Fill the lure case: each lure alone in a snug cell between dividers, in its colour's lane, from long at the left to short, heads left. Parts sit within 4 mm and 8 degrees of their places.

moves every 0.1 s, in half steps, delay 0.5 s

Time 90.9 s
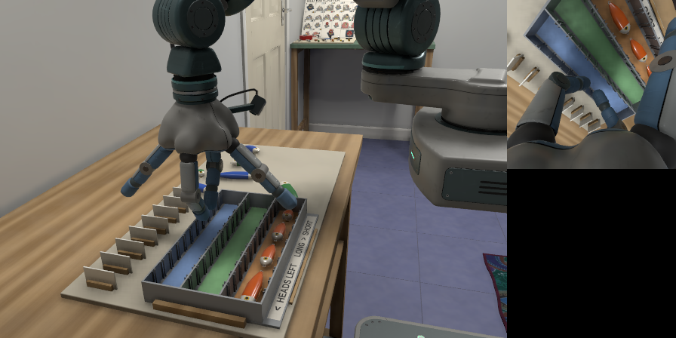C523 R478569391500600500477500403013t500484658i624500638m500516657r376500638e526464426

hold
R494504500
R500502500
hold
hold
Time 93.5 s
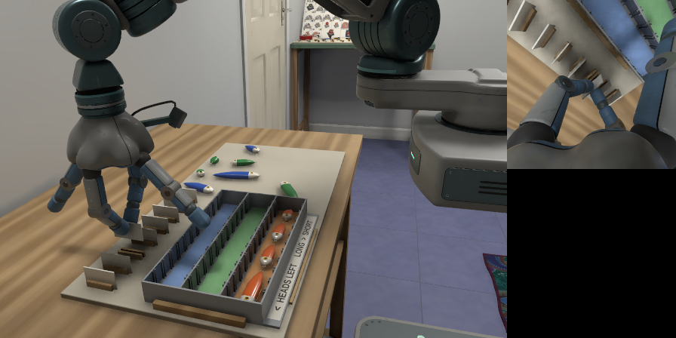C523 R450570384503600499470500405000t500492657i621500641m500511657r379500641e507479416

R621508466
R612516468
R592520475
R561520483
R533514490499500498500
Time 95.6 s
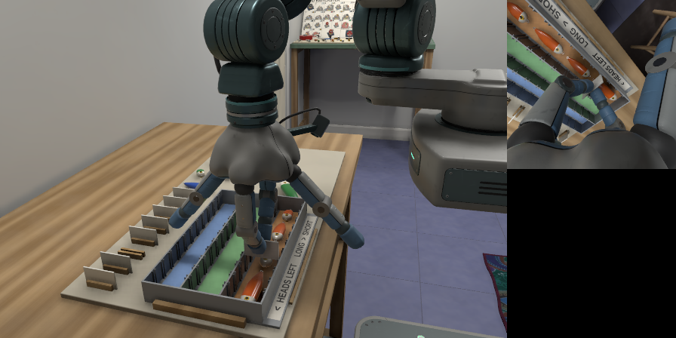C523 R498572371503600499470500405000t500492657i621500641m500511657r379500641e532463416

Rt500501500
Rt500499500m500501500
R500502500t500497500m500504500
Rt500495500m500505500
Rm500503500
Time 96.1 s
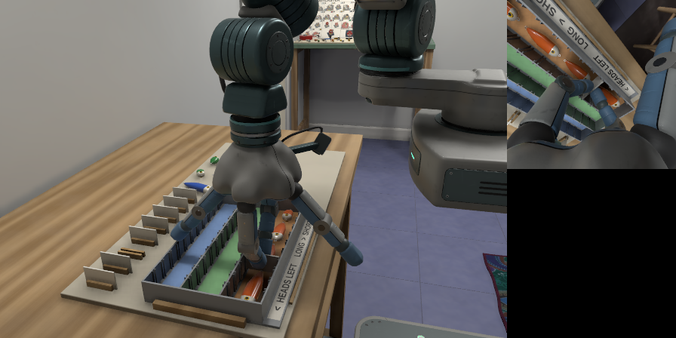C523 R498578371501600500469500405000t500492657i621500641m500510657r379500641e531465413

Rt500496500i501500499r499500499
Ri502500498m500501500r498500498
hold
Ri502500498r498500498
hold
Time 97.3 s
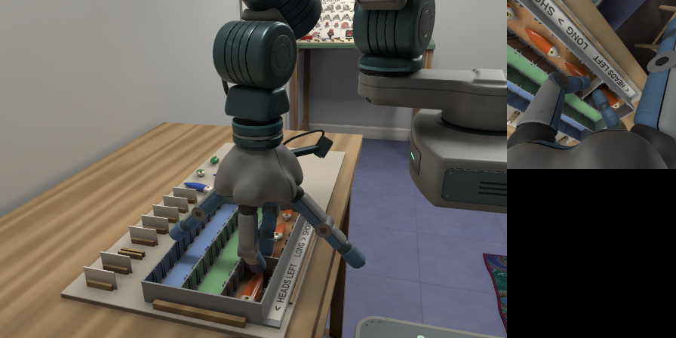C523 R498578371500600500470500405012t500485657i623500639m500515657r377500639e532465413

R415502567
R403502574499500498500
R401502578499500498500e455526540
R403506577
R407512573
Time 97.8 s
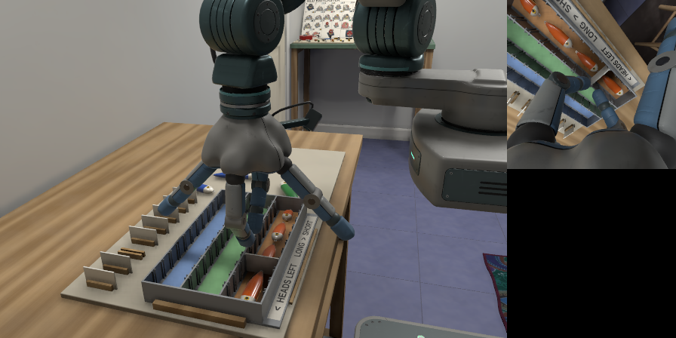C523 R495570373500600500470500405012t500485657i624500638m500515657r376500638e532462418

R418518561500500500500
R441520545
R464516528500502500500
R485508513
R495504504
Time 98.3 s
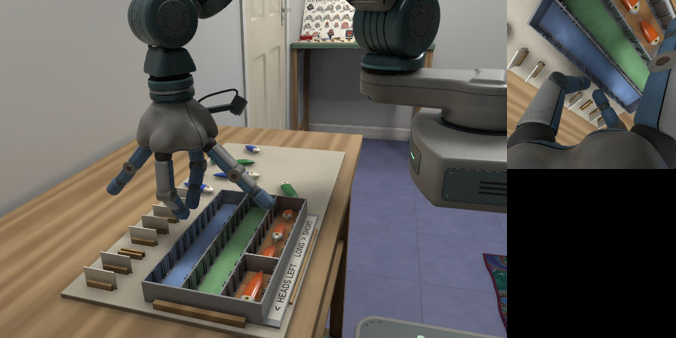C523 R469570394502600499470500405012t500485657i624500638m500515657r376500638e520468427

hold
hold
R502518487
R505530478
R503530482500498500500
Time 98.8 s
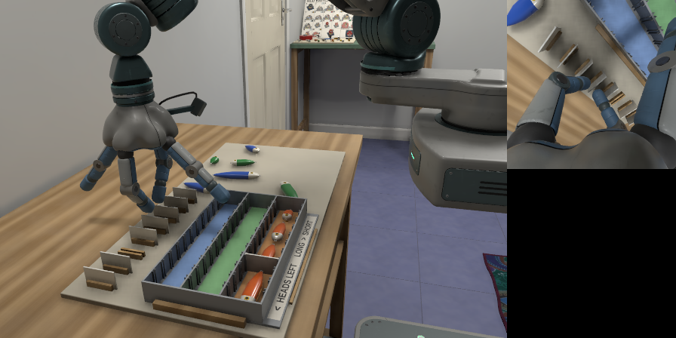C523 R455573404503600499469500405012t500485657i624500638m500515657r376500638e511475430

R501520492t500505500m500496500
R500512500
R500508500t500505500m500496500
Rt500505500m500495500
Rt500505500
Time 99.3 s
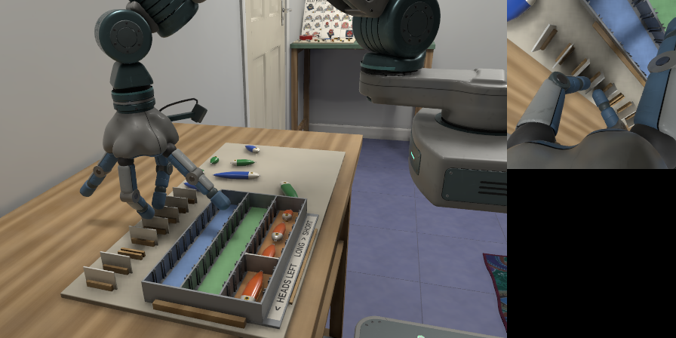C523 R455576402503600499469500405012t500485657i624500638m500515657r376500638e510476428

Rt500502500m500495500
Rt500501498i499500501m500498498r501500501
R500504500t500501498
Ri498500502r502500502
Ri498500502r502500502
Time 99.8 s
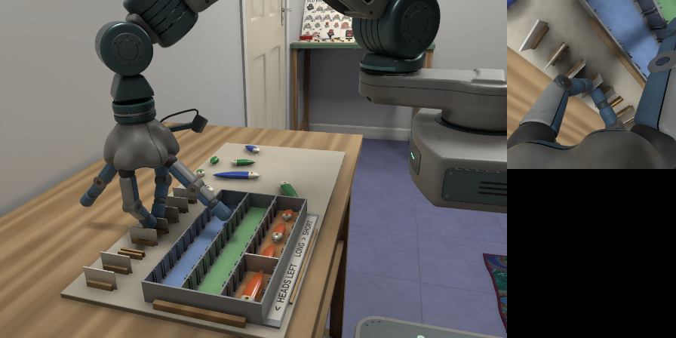C523 R455579401503600499470500405001t500491658i624500638m500511657r376500638e510477427

hold
R501504502
hold
R500502500
hold
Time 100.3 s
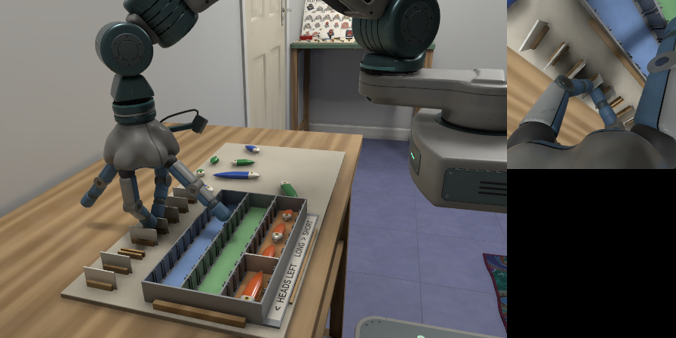C523 R455579401503600499470500405000t500491657i623500639m500510657r377500639e510477427

hold
R500486500
R500468500
R503452500
R509446498
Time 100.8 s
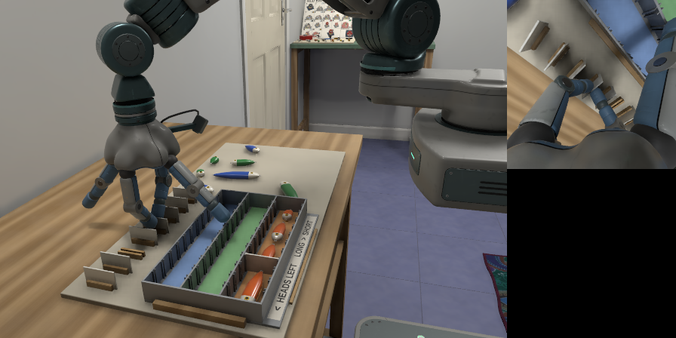C523 R455579401503600499470500405000t500491657i621500641m500510657r379500641e510477427

R531456490
R555474482
R586490475
R608498467
R622502462e568466503
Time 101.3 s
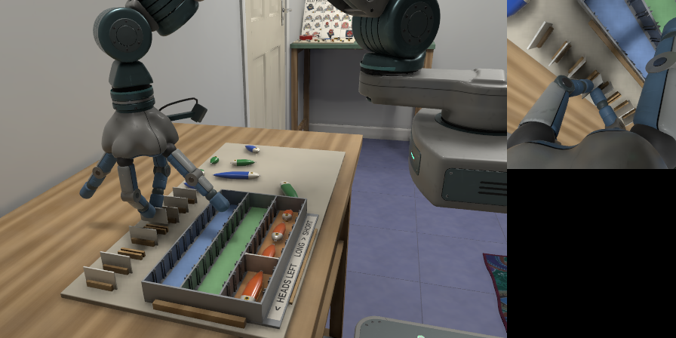C523 R455573401503600499470500405000t500491657i621500641m500510657r379500641e511474428

R624504461
R617512465
R604518468
R576520475
R545516485
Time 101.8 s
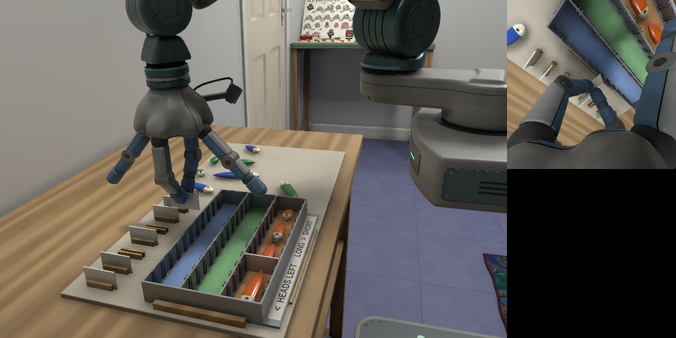C523 R472566396502600499470500405000t500491657i621500641m500510657r379500641e524464429

R520512493
hold
hold
R500502500
hold
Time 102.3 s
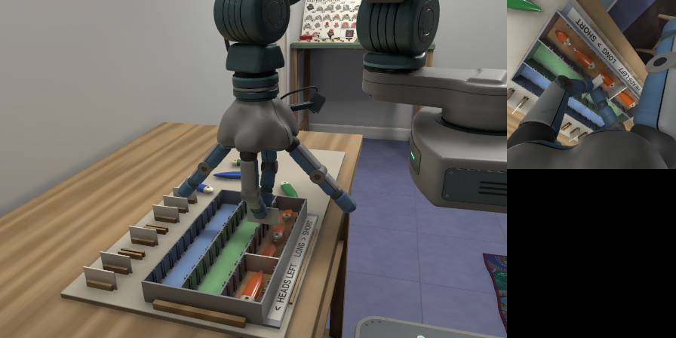C523 R501569387502600499470500405000t500491657i621500641m500510657r379500641e537458428

hold
R500504500
R497508500500502500500
R497510500
R500512500
R500516500
R500522500
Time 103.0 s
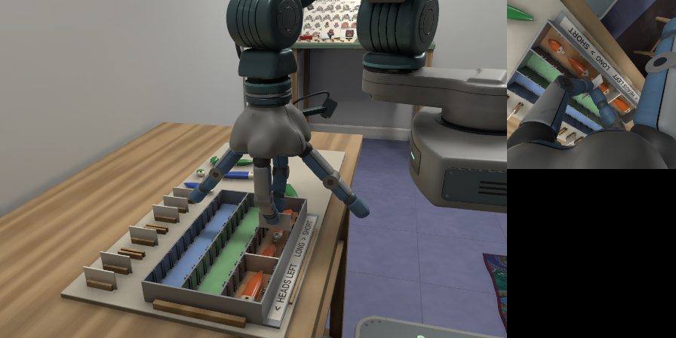C523 R503570386503600499470500405000t500491657i621500641m500510657r379500641e538458427

R500526500501500502500
R501528502501500504500
R502522499
R502516499501500504500t500501500m500499500
hold
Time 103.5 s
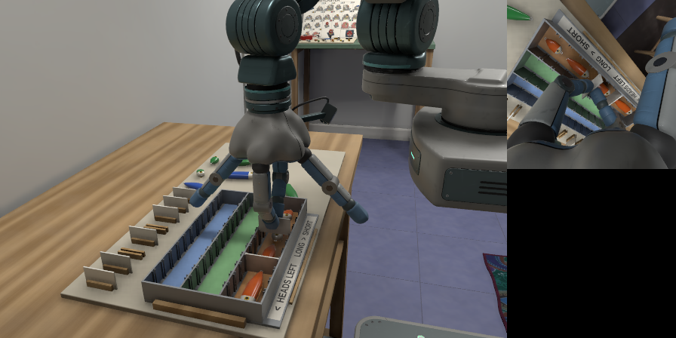C523 R503573386503600499469500405000t500491657i621500641m500510657r379500641e537459426

Rt500499500m500501500
Rt500497499m500504500
Rt500496499m500505500
Rm500503500
Rt500497500i501500499m500502500r499500499
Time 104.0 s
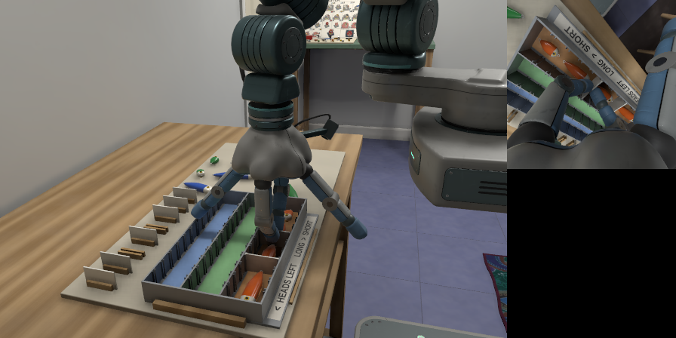C523 R503578386501600500469500405000t500491657i621500641m500510657r379500641e536461423

Ri502500498r498500498
Rm500501501
Rt500499501i502500498m500501501r498500498
hold
hold
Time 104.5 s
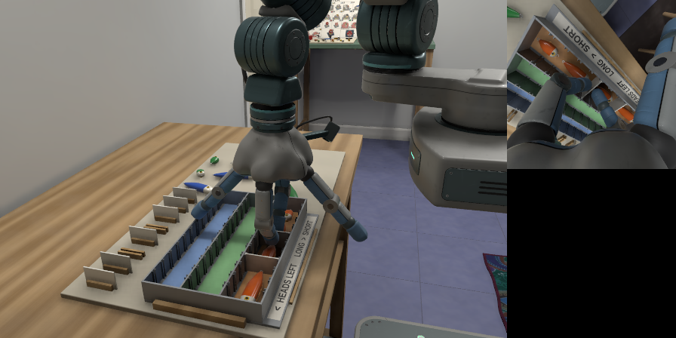C523 R503578386500600500469500405008t500487657i621500641m500514657r379500641e536461423

hold
R500486500
R497470503
R489460512
R477462525
R453476550500500497500
R436492573
R420502588499500498500
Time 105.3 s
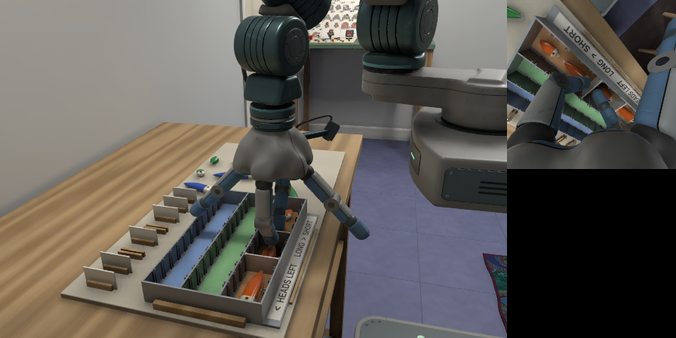C523 R503577386500600500469500405012t500484658i624500639m500515658r376500639e536460424

R414504596499500498500
R409502597
R411504596
R417512591500500500500
R426518583
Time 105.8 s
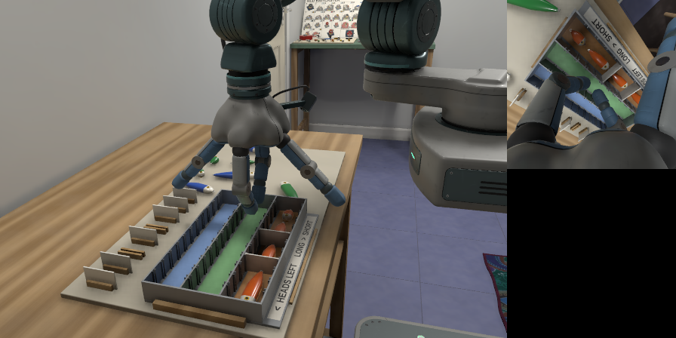C523 R494569396501600500469500405012t500484658i624500638m500515658r376500638e536458432

R445520559502500499500
R466518537
R484512516
hold
hold
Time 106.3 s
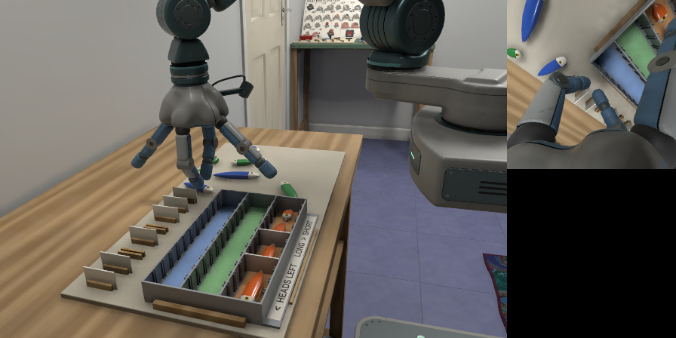C523 R471570421502600499469500405012t500484658i624500638m500515658r376500638e525464442

hold
hold
hold
hold
R500500497
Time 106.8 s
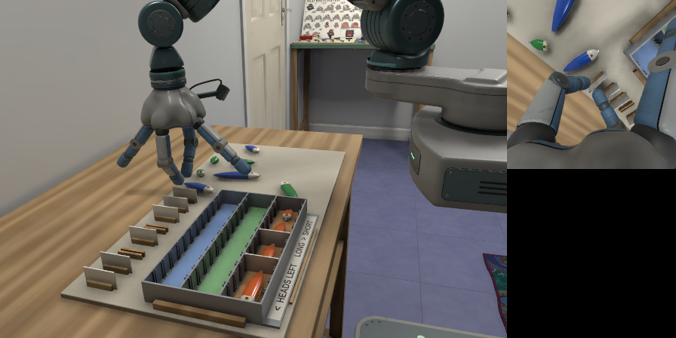C523 R463573430503600499470500405012t500484658i624500638m500515658r376500638e518468446

hold
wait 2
R502518490
R505530478
R505530481
R502520493t500506500m500495500e500512500
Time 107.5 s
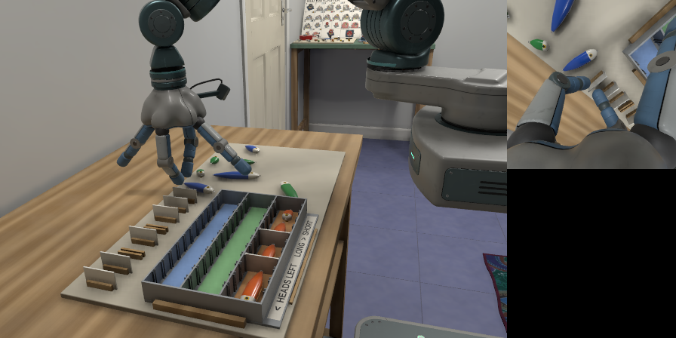C523 R463573430503600499469500405012t500484658i624500638m500515658r376500638e519468445

R500512500e501508504
R500508503t500506500m500494500
Rt500506500m500494500
Rt500502499m500497499
Rt500502498i499500501m500498498r501500501
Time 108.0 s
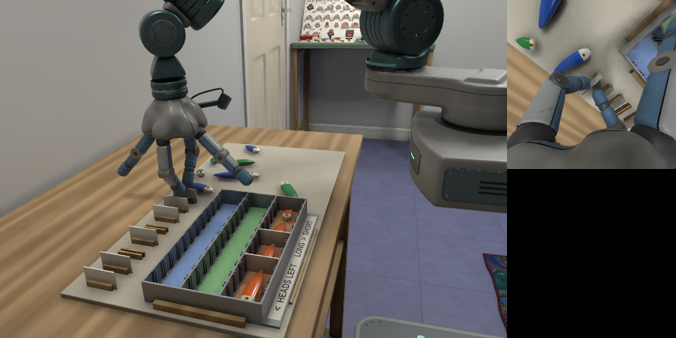C523 R464577427503600500470501405012t500484658i624500638m500515658r376500638e517470443

Ri498500502r502500502
hold
R500494500i498500502r502500502
R500478500
R502460499
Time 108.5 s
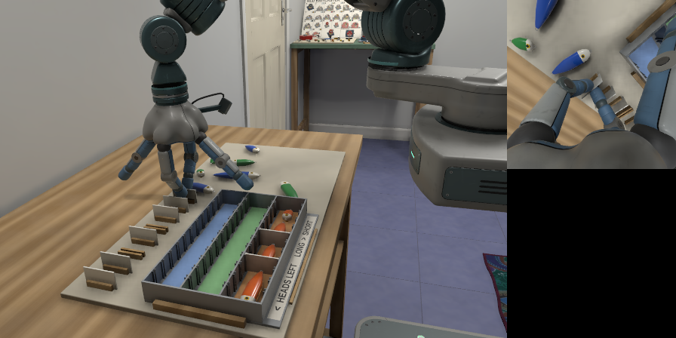C523 R464579427503600500469500405000t500491659i624500638m500510659r376500638e517471444

R504446499
R518450490
R539466478
R567484462
R592496448
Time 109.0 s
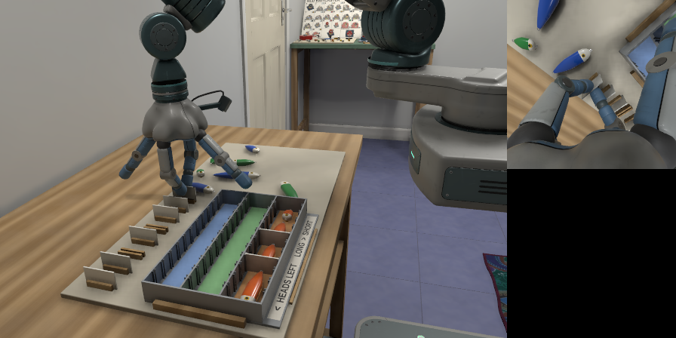C523 R463577427503600499469500405000t500491657i621500641m500510657r379500641e518470444

R607502438
R613502436499500498500
R610508438
R604516444
R583520453
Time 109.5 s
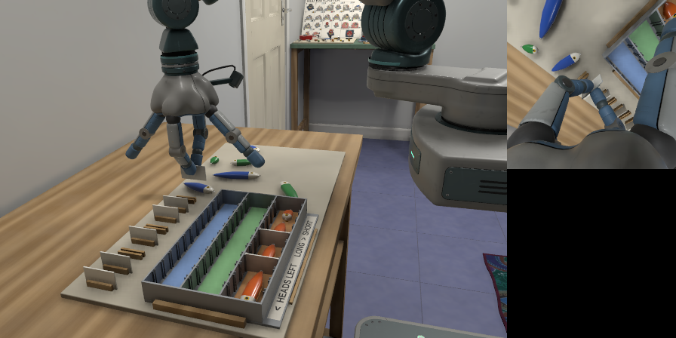C523 R472566422503600499469500405000t500491657i621500641m500510657r379500641e527462444

R557518468
R530514483
R512508493
hold
hold
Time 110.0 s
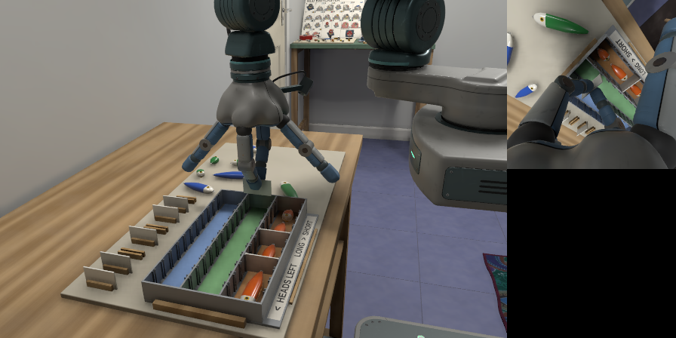C523 R497567408502600499469500405000t500491657i621500641m500510657r379500641e541455439

hold
hold
R500496500
R500490500t500501500m500497499
hold
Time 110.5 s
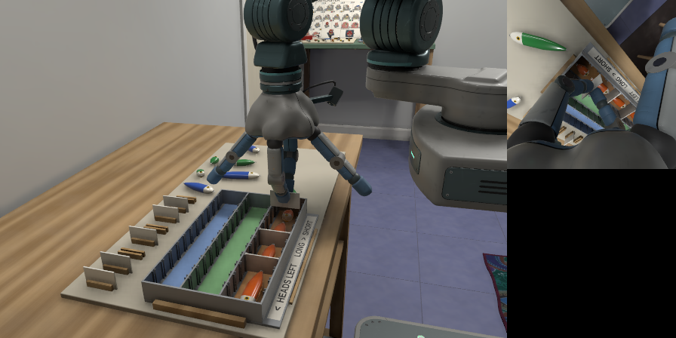C523 R508570402503600499469500405000t500491657i621500641m500510657r379500641e543454437

R500504500
R500510500
R500510500
R501508502
hold
hold
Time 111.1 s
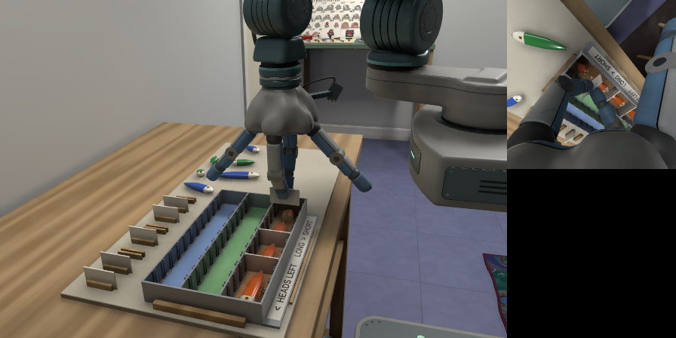C523 R508568402503600499469500405000t500491658i621500641m500510657r379500641e544453438

hold
R500506500
R501508502
R501510502
R500512500e501506502
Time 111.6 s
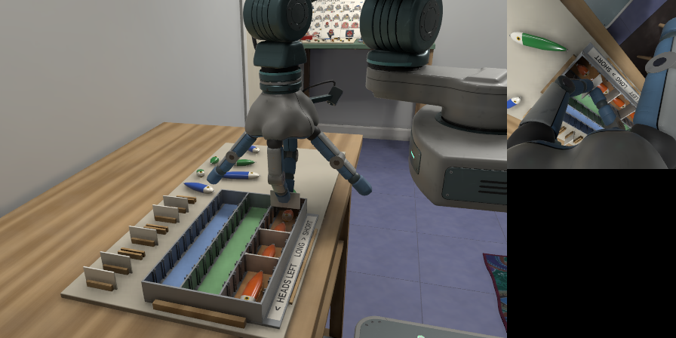C523 R508570402503600499469500405000t500491658i621500641m500510658r379500641e543454437

R500518500
R500522500
R500526500500500503500
R500528500501500504500
R501522502
R500514500500500503500t500501499m500498499
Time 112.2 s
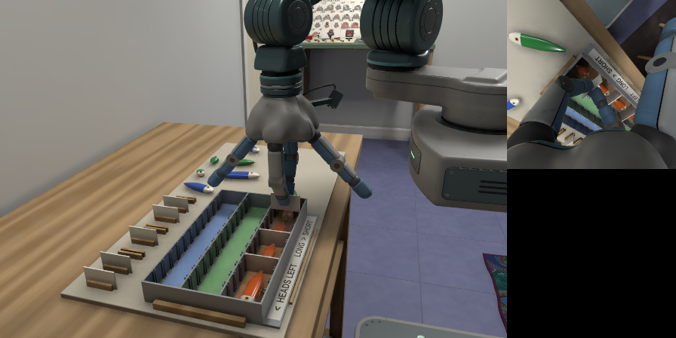C523 R508572402503600499469500405000t500491658i621500641m500510658r379500641e543455437

R500508500500500503500t500501500m500499500
Rt500499500m500501500
Rt500497500m500503500
Rt500494500m500506500
Rt500494500i501500499r499500499
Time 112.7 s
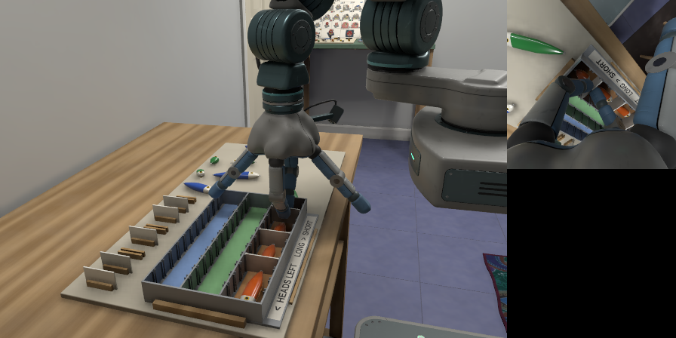C523 R508577402502600500469500405000t500491658i621500641m500510658r379500641e541457434

Rt500496500i502500498r498500498
Rt500499500m500501500
Ri502500498r498500498
hold
hold
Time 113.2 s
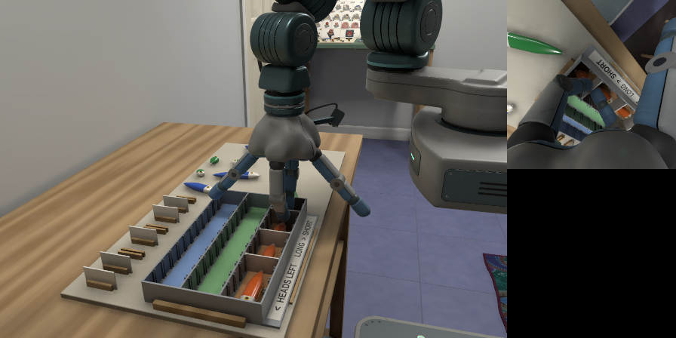C523 R508578402500600500469500405006t500488658i621500641m500512658r379500641e541457434

R500486500i501500499r499500499
R501472502500502500500
R503464510500510500500
R505468525500522497500t500495500m500505500
R509482548499542496500t500490500m500510500
R511496569498562494500
R514502585496576495500t500495500
